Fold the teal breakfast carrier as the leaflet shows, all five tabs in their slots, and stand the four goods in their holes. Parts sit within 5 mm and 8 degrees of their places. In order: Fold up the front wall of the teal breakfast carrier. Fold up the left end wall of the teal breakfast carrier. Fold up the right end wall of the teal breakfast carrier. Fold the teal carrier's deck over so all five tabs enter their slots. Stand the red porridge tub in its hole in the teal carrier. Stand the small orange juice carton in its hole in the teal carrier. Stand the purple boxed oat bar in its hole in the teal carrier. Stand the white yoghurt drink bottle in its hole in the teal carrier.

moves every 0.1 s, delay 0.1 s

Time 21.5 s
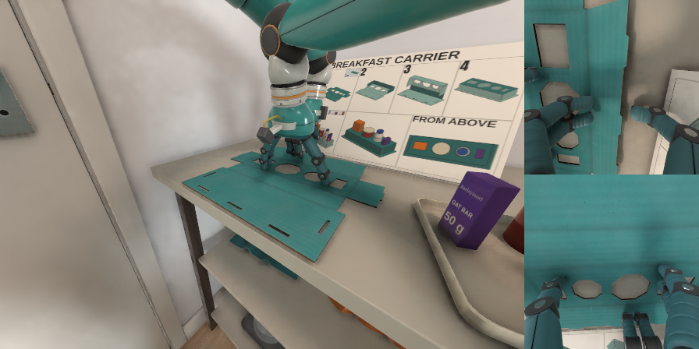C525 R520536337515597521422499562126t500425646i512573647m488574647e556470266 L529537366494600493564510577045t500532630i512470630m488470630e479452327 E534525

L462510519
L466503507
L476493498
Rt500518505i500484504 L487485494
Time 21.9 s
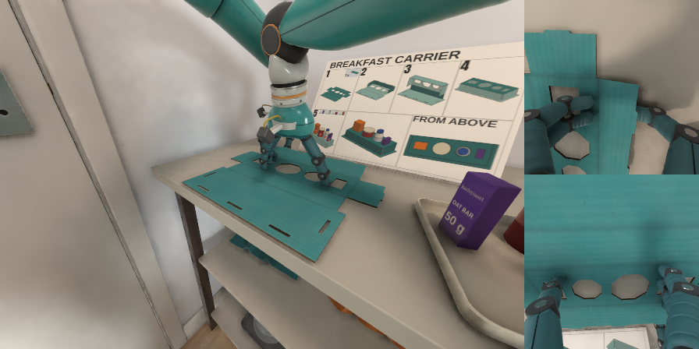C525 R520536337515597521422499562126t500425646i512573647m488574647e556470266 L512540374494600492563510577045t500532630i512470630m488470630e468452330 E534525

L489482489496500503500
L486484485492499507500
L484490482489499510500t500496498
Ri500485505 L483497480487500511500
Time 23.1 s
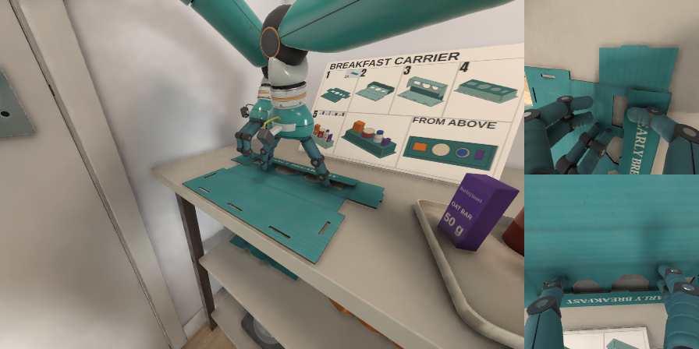C525 R520537337516597521422499562126t500425646i512573647m488574647e556471266 L498537360480595475560532573041t500528627i512470630m488470630e462447331 E534525

Lt500502503
Rt500515505 Lt500502503
Lt500503503
Rt500514504i500487504 Lt500504503
hold
Lt500505503
Rt500514504 Lt500505504
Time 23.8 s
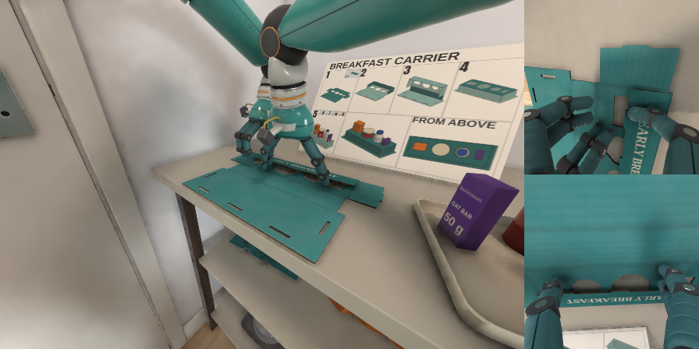C525 R520537337516597521422499562126t500425645i512573647m488574647e556471266 L498537359480595476560531573043t500529628i512470630m488470630e461446331 E534525

Lt500506504
Rt500513504i500488504
L500508500t500506504
L503498504
L507487509498500502500
L513483515503500498500
L516487519507500494500t500502500
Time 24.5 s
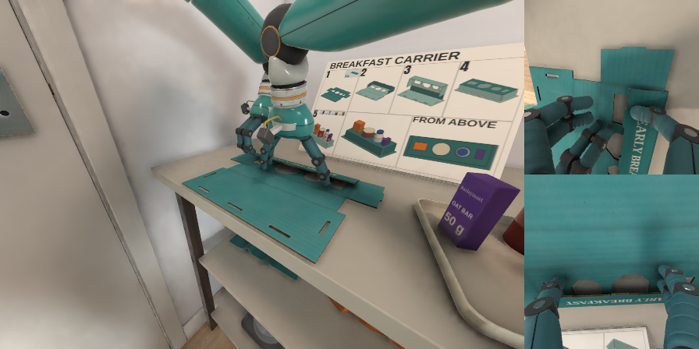C525 R520536337515597521422499562126t500425645i512573647m488574647e556471266 L499534361479594474560533573047t500533631i512470630m488470630e462446330 E534525

Ri500489504 L517489521511500491500
L517489521513500489500t500499498
L511493513509500492500t500497498
L504499505
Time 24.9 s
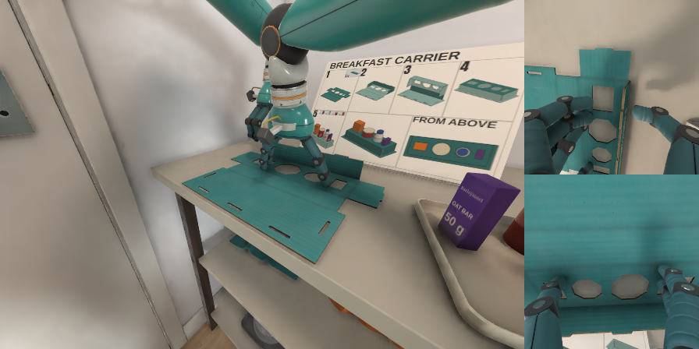C525 R520536337515597521422499562126t500425645i512573647m488574647e556471266 L506528369491599490563513577048t500535631i512470630m488470630e460441330 E534525

Ri500490504
Rt500513505
hold
hold
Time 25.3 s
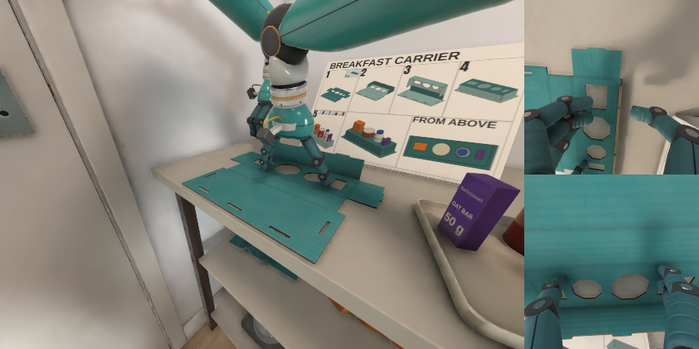C525 R520536337515597521422499562126t500425646i512573648m488574647e556471266 L507527370494600493563509577046t500532629i512470630m488470630e459440330 E534525

Rt500512504i500491503 L500503502
L500504502
hold
Ri500492502
hold
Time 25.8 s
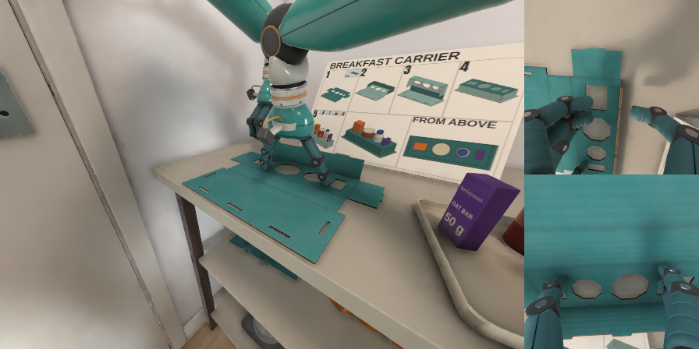C525 R520536337515597521422499562126t500425646i512573647m488574647e556471266 L507527370494600492563510577046t500532629i512470630m488470630e459441330 E534525

Rt500511504
L498500503500509499500
Ri500493502 L494497506500525497500
L489496507500537495500
L485499505500542494500e478498502
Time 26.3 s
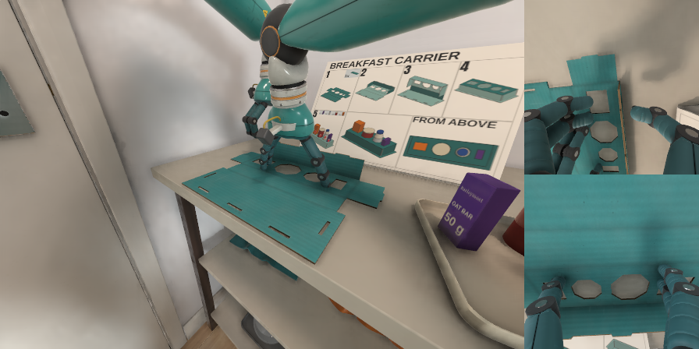C525 R520537337515597521422499562126t500425646i512573647m488574647e556471266 L505526371496600494580507559046t500532629i512470630m488470630e457440330 E534525

L484502504499544494500e476499500
Rt500511504 L484503503499545494500
Ri500494503 L483503503500545494500
Rt500510504 L483503503500545494500
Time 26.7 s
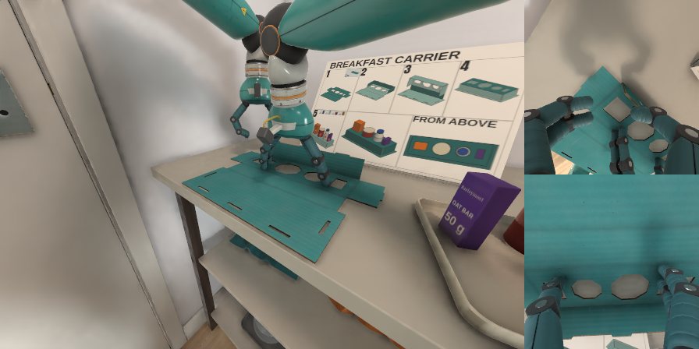C525 R520536337515597521422499562126t500425646i512573647m488574647e556470266 L498526372502600496600498497046t500532629i512470630m488470630e446440330 E534525

L484508503500542495500
Rt500510503 L486518503500538495500
Rt500509503 L490525502499527496500e494512502
Ri500495502 L496525502499513498500
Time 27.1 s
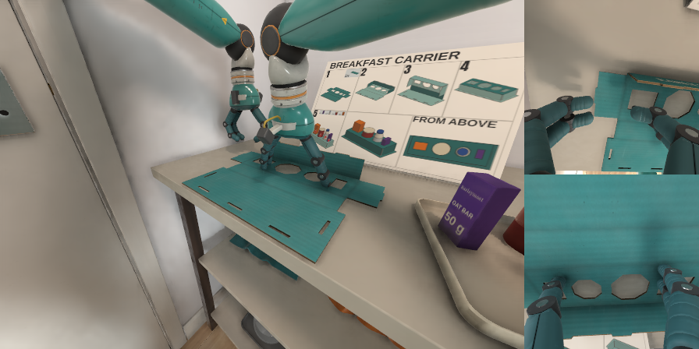C525 R520536337515597521422499562126t500425646i512573647m488574647e556471266 L491530373507600495581491442046t500532629i512470630m488470630e437444330 E534525

L500518502500503500500
hold
Rt500509503i500495501
Ri500496501
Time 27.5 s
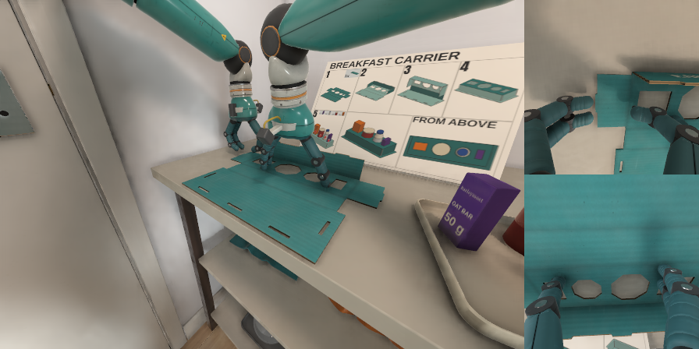C525 R520536337515597521422499562126t500425646i512573647m488574647e556471266 L491536373507600494577491437046t500532629i512470630m488470630e437447331 E534525

hold
Rt500509503
hold
Ri500496502 L501501502
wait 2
Ri500497501
Rt500508503
hold
L499508503
L498514504
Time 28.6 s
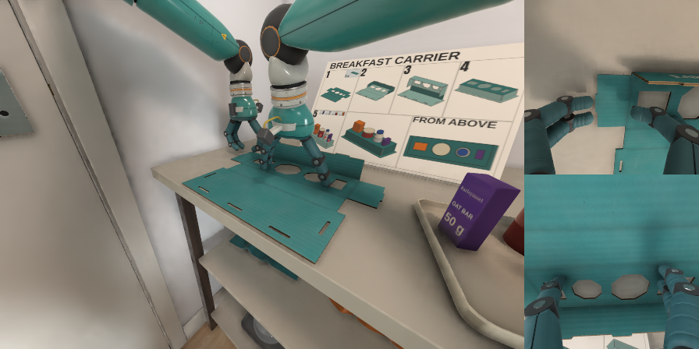C525 R520537337515597521422499562126t500425645i512573647m488574647e556471266 L491536373507600494577491437046t500532629i512470630m488470630e437447331 E534525

L499514504
L500509503
Ri500498502 L500506502
L501505501
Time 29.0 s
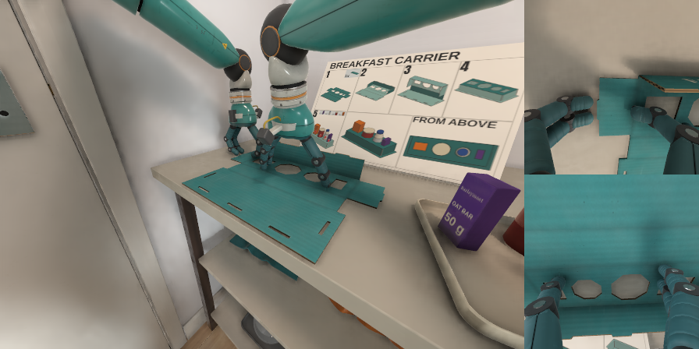C525 R520537337515597521422499562126t500425645i512573647m488574647e556471266 L490540374507600494577491437046t500532629i512470630m488470630e438450331 E534525

L504505498i500499501m500499501
Ri500498501 L507505495
L508505494
Ri500498500 L507504495
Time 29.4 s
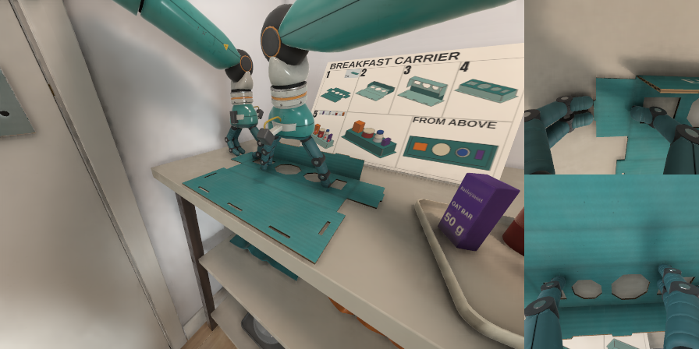C525 R520537337515597521422499562126t500425645i512573648m488574647e556471266 L492540373507600495577491437046t500532629i512469630m488469630e439450331 E534525

L506501496i500500501
L506497497i500502501
L506493497m500504500
L506489496i500505499
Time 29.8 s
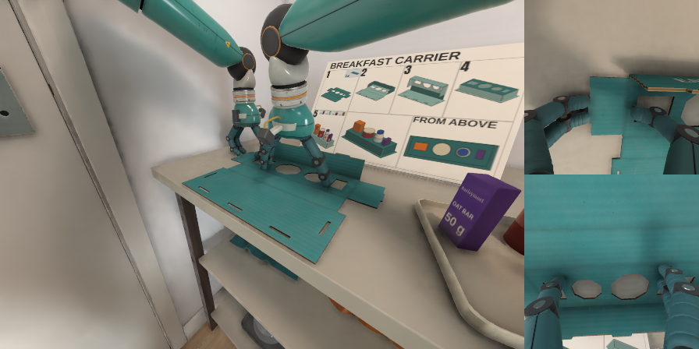C525 R520537337515597521422499562126t500424645i512574647m488574647e556471266 L493539371507600495577491437050t500532629i512465632m488465632e439449331 E534525

L507488496i500507499m500507499
L508489495i500508498m500508498
Rt500509504i500499501 L510489494i500509497m500509497
L509491494i500510497m500510497
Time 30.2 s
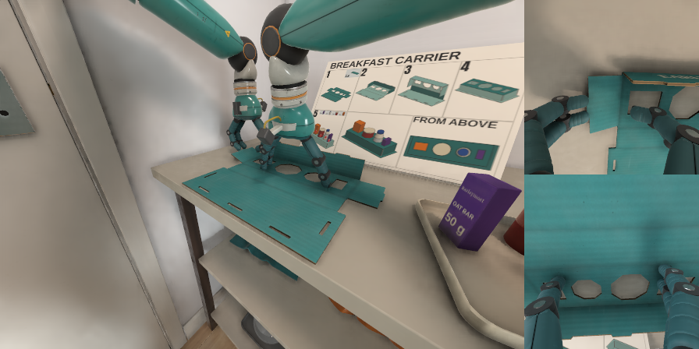C525 R520537337515597521422499562126t500424645i512573647m488574647e556471266 L494535371507600495577491437051t500532629i512464632m488464632e438446331 E534525

Ri500499500 L500496502i500511497m500511497
L490503510i500510497m500510497
Ri500499500 L487515513i500505499m500505499
Rt500508503 L490523510i500498501m500498501e502509502
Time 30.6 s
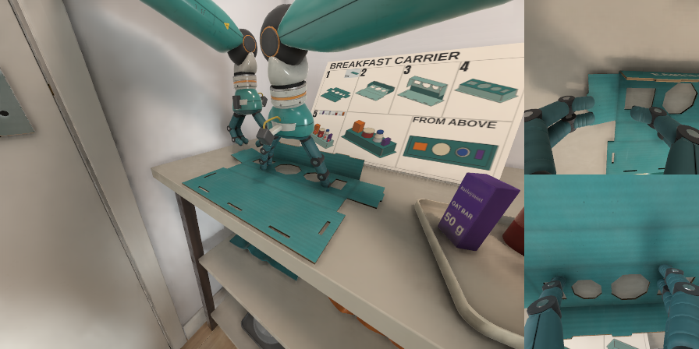C525 R520537337516597521422499562126t500425646i512574646m488574647e555471266 L493532371507600494577491437042t500532629i512473629m488473629e437446330 E534525

L495518506i500495501m500495501
Li500496501m500496501
Rt500507502 Li500497501m500497501
Ri500498501
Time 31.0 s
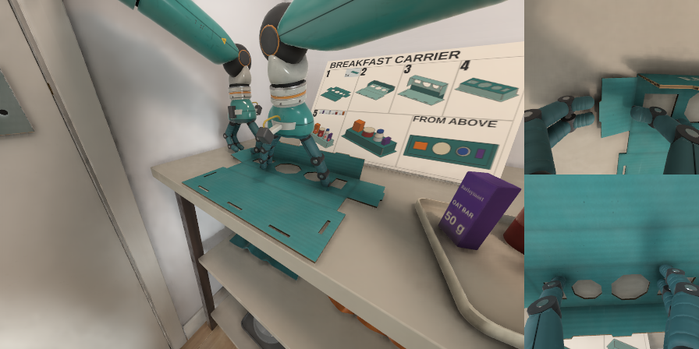C525 R520536337516597521422500562126t500425646i512574646m488574647e555470266 L490538374507600494577491437045t500532629i512470630m488470630e438448331 E534525

L501503501
L503507499
Ri500498502 L506511497
Rt500507503 L511508495
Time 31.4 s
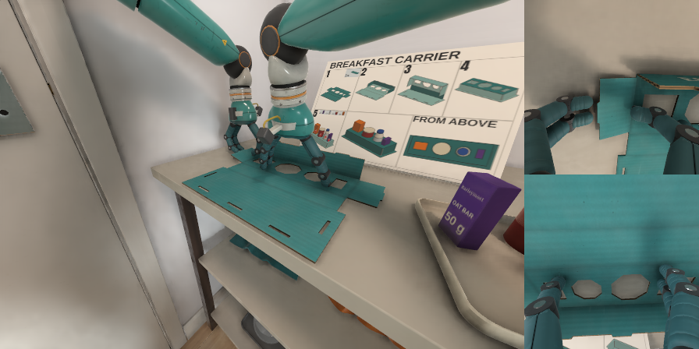C525 R520536337516597521422499562126t500424645i512574646m488574647e556470266 L491539373507600494577491437046t500532629i512469631m488469631e438448331 E534525

L515501494
L515492493
L512485494
Ri500499500 L514482492497500496500
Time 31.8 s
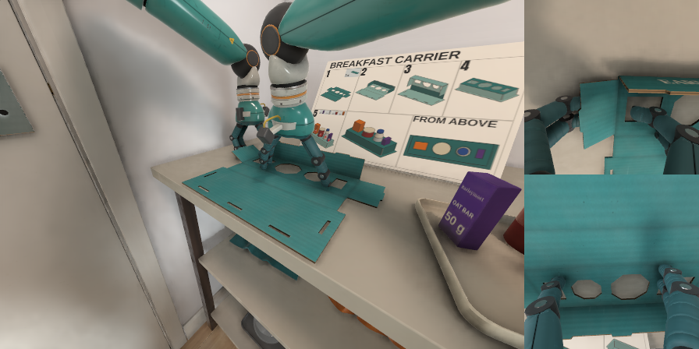C525 R520536337515597521422499562126t500424645i512574647m488574647e556470266 L496537370507600494577491437047t500532629i512468631m488468631e440448331 E534525

L518483488493500492500i500501499
L521489485490500489500i500502499m500502499
L521497484489500488500i500503499m500503499
L519505486492500491500m500503498
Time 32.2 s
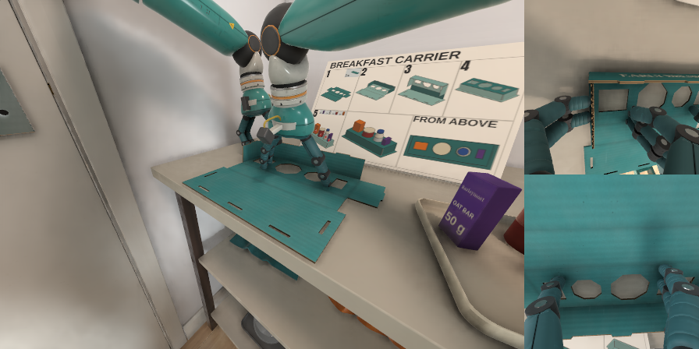C525 R520536337516597521422499562126t500424645i512574647m488574647e556470266 L504531364520597484575474439048t500532629i512467631m488467631e439447331 E534525

L517513488496500495500i500504499m500504498
L513519491e508507502
L508520495m500500501e508506502
L504514499m500499501
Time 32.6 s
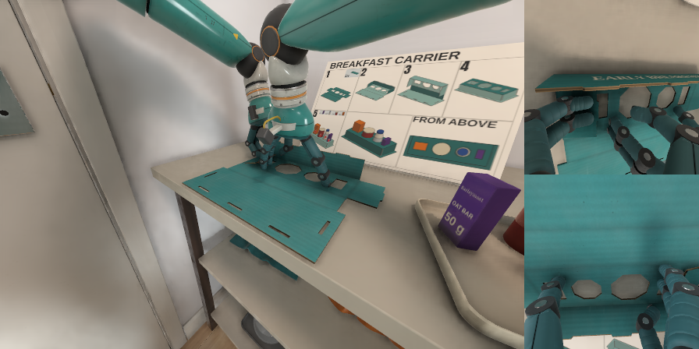C525 R520537337516597521422499562126t500424645i512574647m488574647e556471266 L510536359526594479573466440045t500532629i512470630m488470629e440451332 E534525

L501509500
Li500499502m500497503
hold
Li500498503m500496504
Li500497503
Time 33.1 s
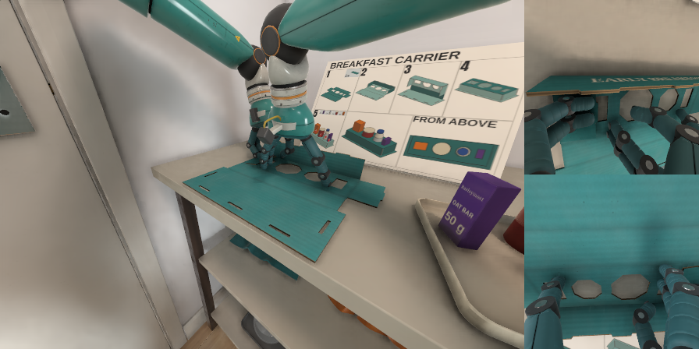C525 R520536337516596521422499563126t500424646i512574647m488574647e556470266 L511536359526594480573467440044t500532629i512471629m488471629e441451332 E534525

L501508499498501499500m500495504
Li500497503m500495504
Rt500506502 L501509500i500497504m500495505
L500507501i500496504m500494505
L496498504i500496504
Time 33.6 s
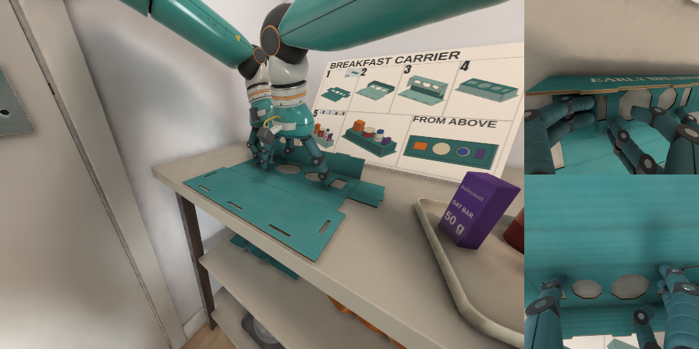C525 R520536337516596521422499563126t500424645i512574647m488574647e556471266 L511536359526594480573467440045t500532629i512471630m488471630e441451332 E534525

L492489508499500500500
L485485514502500504500
L482486517506500508500i500501498
L480487518510500512500m500501499
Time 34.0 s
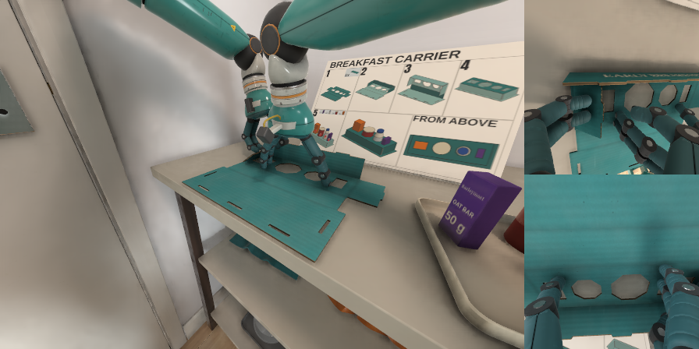C525 R520536337516597521422499562126t500424645i512574647m488574647e556470266 L506531362522596482574471439049t500532629i512467633m488465634e439448331 E534525

Rt500507503 L481487518511500514500m500503497
L489492512508500509500i500501499m500504497
L497499505
L500502502500500501500
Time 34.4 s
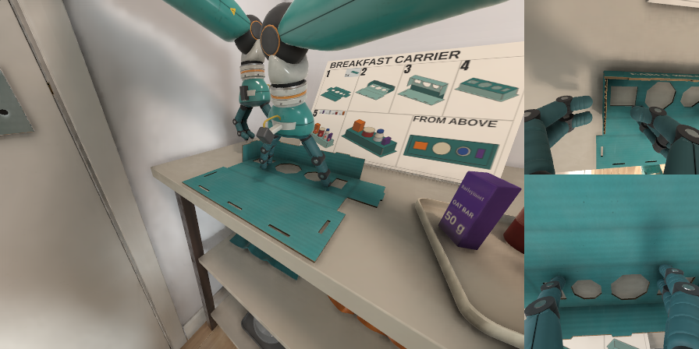C525 R520536337516597521422499563126t500424645i512574647m488574647e556470266 L499526368508600494577490437046t500532629i512469631m488468631e439442330 E534525

hold
hold
L494511507
L488519512
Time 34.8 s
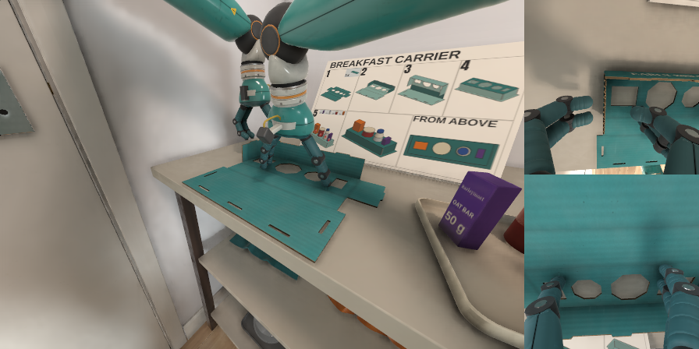C525 R520536337516597521422499562126t500424645i512574647m488574647e556470266 L499527368507600494577491437046t500532629i512469631m488469631e439442330 E534525

L488519512e499507501
L492513510
L495508507
L496504505
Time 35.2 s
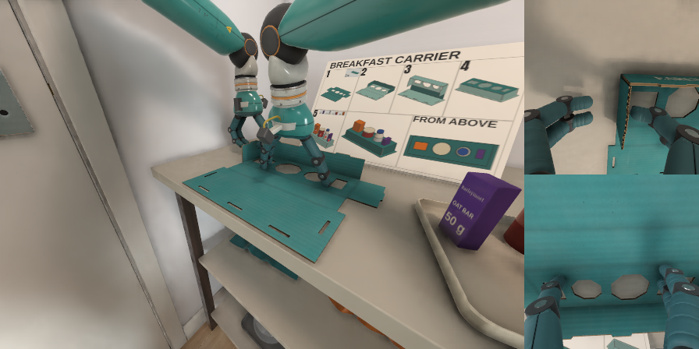C525 R520536337516597521422499563126t500424645i512574647m488574647e556470266 L494533372507600494577491437046t500532629i512469631m488469631e439446331 E534525

hold
hold
hold
R502502501t500511501i500491500m500492500 L509485494t500504506i500491511m500491511
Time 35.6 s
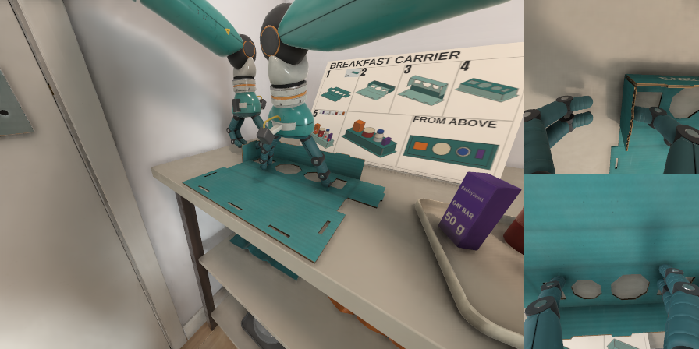C525 R520536337516597521422499563126t500424645i512574647m488574647e556470266 L493533373507600494577491437046t500532629i512469631m488469631e439446331 E534525

R505490499t500513500i500488500m500488500 L517470488t500513515i500487515m500487515
R517483492499501505500t500512500i500487500m500489500e531489495 L513475491t500524515i500476513m500476513
R532483482496500507500t500507499i500489499m500490499e548490490 L505492492501500500500t500526509i500478506m500478506
R544493476494500509500t500506500i500489500m500489500e557499483 L508498479506500499500t500528503i500473502m500473502
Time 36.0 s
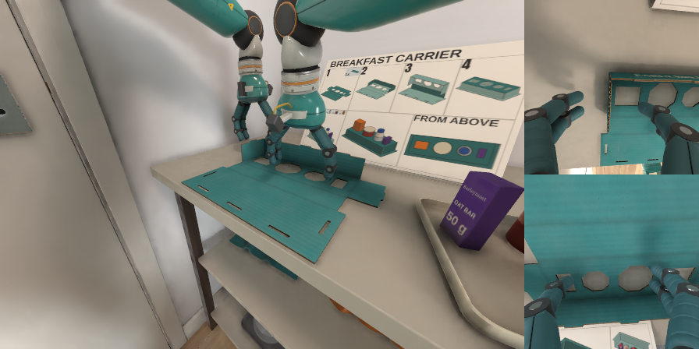C525 R525531334512597519423497563106t500437646i512561647m488561647e562468265 L498524369507600495577491437084t500551645i512449646m488449646e438441329 E534525

R550502473493500510500t500506500i500488500m500489500e558506477 L515495463511500497500t500520500i500481500m500481500
R552506471493500510500t500506500i500487500m500488500e555509473 L519491453514500496500t500511499
R548509472493499510500t500507499i500488495m500489496e547510473 L518495452514500496500t500504499
R534511481495499507500t500508500i500488490m500489492 L516507461511499497500
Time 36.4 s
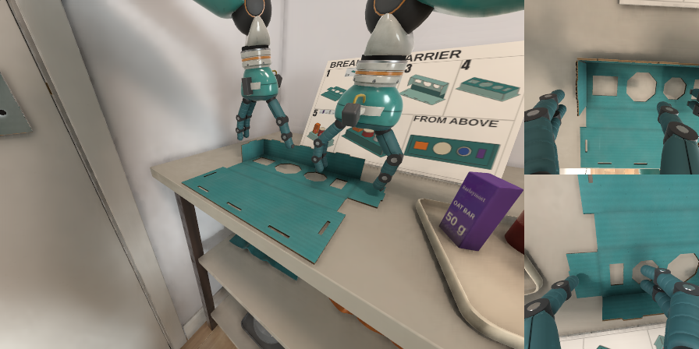C525 R546531322498599510423492563084t500445646i512546646m488547647e586469256 L505521353512599512577499436126t500575646i512426646m488426647e433435326 E534525

R519513490497500504500t500508500i500487485m500487485 L511520472508499498500
R507510497t500509496i500496493m500490487 L505525485e514504504
Rt500509493i500497494m500496494 L502522495
Rt500509489i500498497m500499497 L500513500
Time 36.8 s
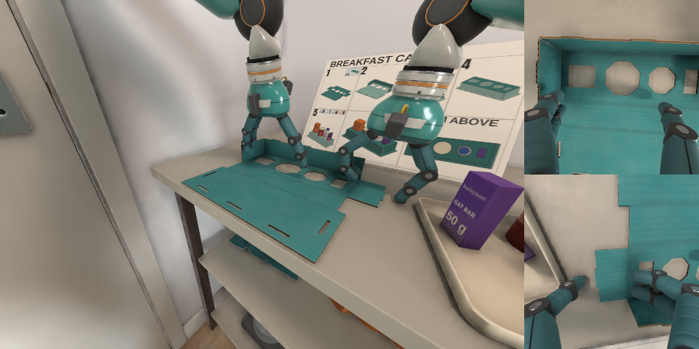C525 R553535318492599507423490563059t500456644i512533634m488531632e595472249 L509528343514597522577503437126t500576645i512426646m488426647e437433326 E534525

Rt500510488i500500499m500501500 L499505500
Rt500513495i500495498m500494497
Rt500498502i500499499m500499499
Rt500498499i500500499
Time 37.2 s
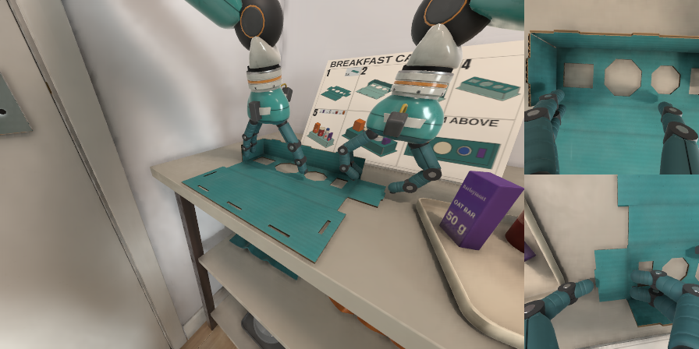C525 R553535318492600506423490563043t500470633i512530631m488529630e595472250 L509530343514597522577503437126t500576645i512426646m488426647e438434327 E534525

Rt500501498i500498499m500499500
R500501499t500510496i500493498m500494499
R500502499t500501497i500501500m500501501 L499500499
Ri500503501m500503501
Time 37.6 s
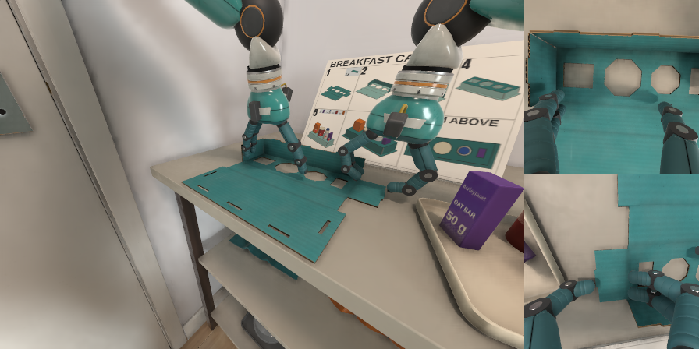C525 R553535318492600506423490563037t500472631i512526629m488527629e595472250 L509530343514597521577503437126t500576645i512426646m488426647e438434327 E534525

hold
hold
hold
L501508499
L501514499
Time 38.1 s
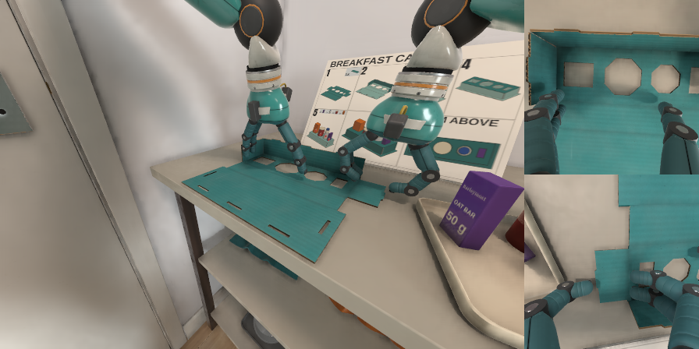C525 R553535318492600506423490563045t500468629i512530630m488530630e595472250 L509530343514597521577503437126t500576645i512426646m488426647e438434327 E534525

L501514499
L500510499
L500508500
L499508500500500500500t500499500
